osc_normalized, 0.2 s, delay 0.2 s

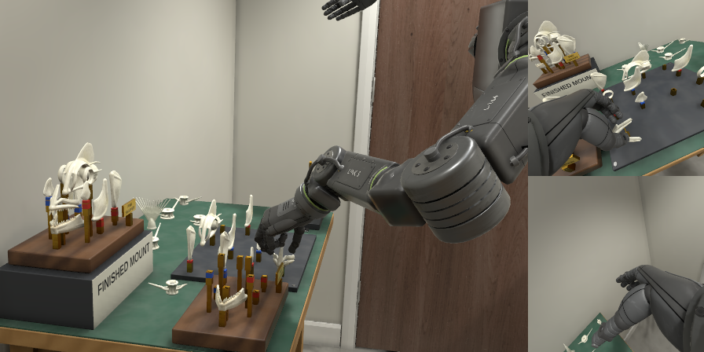R 426 -405 497, 72 45 -52, 47 -88 -11, 81, tips 13 -10 103, 18 89 104, 3 90 105, -11 90 102, -24 88 86. L 456 109 58, 2 -39 -92, -100 -6 0, 24, tips 13 -21 105, 20 -58 106, 5 -58 106, -8 -34 55, -18 -33 50. Base. Camera 306 1133 424, 17 -96 -22, -98 -19 3

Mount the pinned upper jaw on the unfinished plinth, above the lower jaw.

[0.000, 0.000, 0.000, 0.000, 0.000, 0.000, -1.00, 0.000, 0.000, 0.000, 0.000, 0.000, 0.000, 0.000, 0.000, 0.000, 0.000, 0.000, 0.000, 0.000, 0.000, 0.000, -0.001, -0.008, -0.019, 0.000, 0.000, 0.000, -0.19, 0.000, 0.000, 0.000, 0.000, 0.000, 0.000, 0.000, 0.000, 0.000, 0.000, 0.000, 0.000, 0.000, 0.000, 0.000, 0.000, 0.000, 0.000]
